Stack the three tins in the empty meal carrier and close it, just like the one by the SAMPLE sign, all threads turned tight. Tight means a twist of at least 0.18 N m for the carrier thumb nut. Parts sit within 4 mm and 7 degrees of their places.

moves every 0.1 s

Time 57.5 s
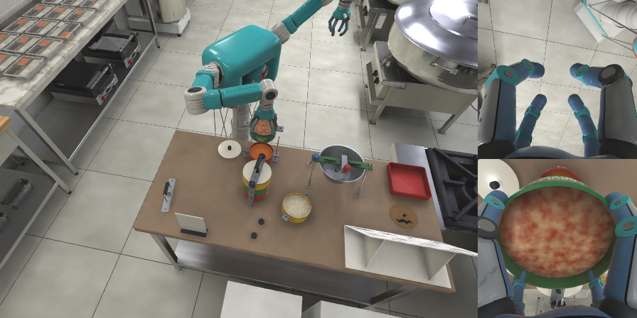C554 R530733469500600500555500416123t500430623i568500623m500567623r432500623e458684460 L628686593499600500428500431042t500528623i528500623m500472623r472500623e622668656

Ri461502502r537502503
Ri461502502r537502503
R499497501i461502502r537502503
Ri461502502r537502503
Rt500515504i461502502r537502503
R499497502i461502502r537503503
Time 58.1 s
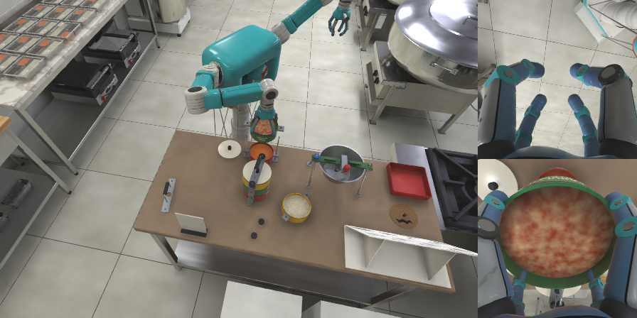C554 R530733469500600500555500416124t500430623i568500623m500567623r432500623e458684460 L628686593499600500428499431042t500528623i528500623m500472623r472500623e622668656

R498497502i461503502r537503503
Ri460503502r537503503
R499496501i460503502r537503503
Ri460503502r537503503
Ri460503502r537503503
R500502502i460503502r537503503
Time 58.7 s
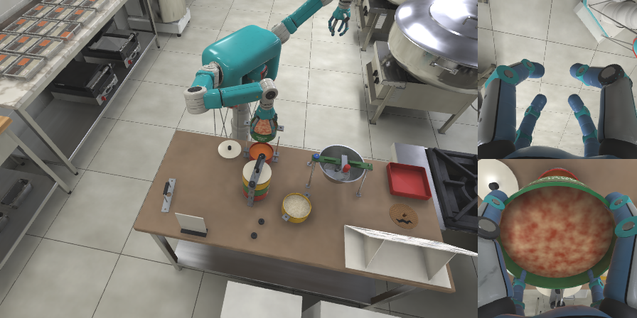C554 R530733469500600500555500416124t500430623i568500623m500567623r432500623e458684460 L628686593499600500428499431042t500528623i528500623m500472623r472500623e622668656

R500512503499500500500i460503502r537503503
R500520503i460503502r537503503
R501523502i460503502r537503503
R500521502i460503502r537503503
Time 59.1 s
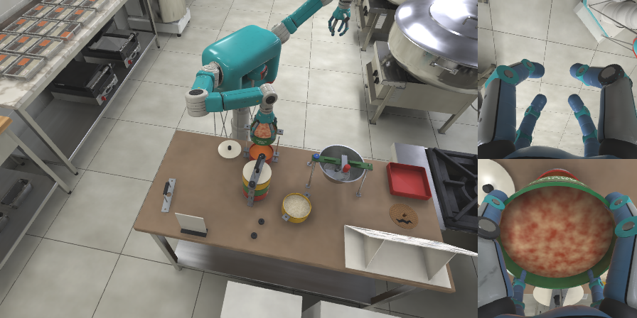C554 R531741470500600500555500416124t500430623i568500623m500567623r432500623e459687459 L628686593499600500428499431042t500528623i528500623m500472623r472500623e622668656

R500515502i460503502r537503503
R499511502i460503502r537503503
R499508501i460503502r537503503
R499504501i460503502r537503503
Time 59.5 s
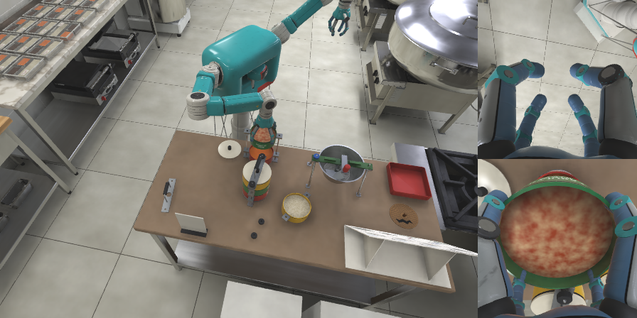C554 R531748470500600500555500416124t500430623i568500623m500567623r432500623e459690458 L628686593499600500428499431042t500528623i528500623m500472623r472500623e622668656

R500500501i460503502r537503503
Ri460503502r537504503
Ri460503502r537504503
Ri460504502r537504503
R499501500i460504502r537504503
